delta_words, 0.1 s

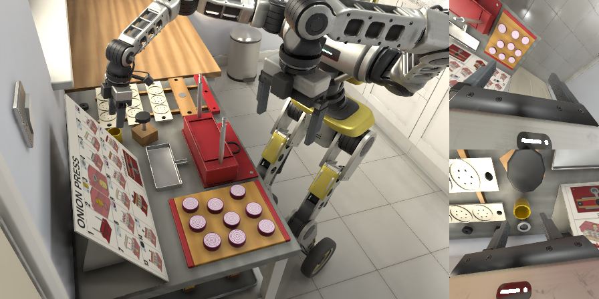R -284 702 891, -17 98 -9, 49 0 -87, 62. L 144 430 558, 0 100 0, 68 0 -73, 110. Base. Camera 801, 4 67 74, 100 -6 0

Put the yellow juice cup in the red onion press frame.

R left 2 down 10 near 1 B500500500
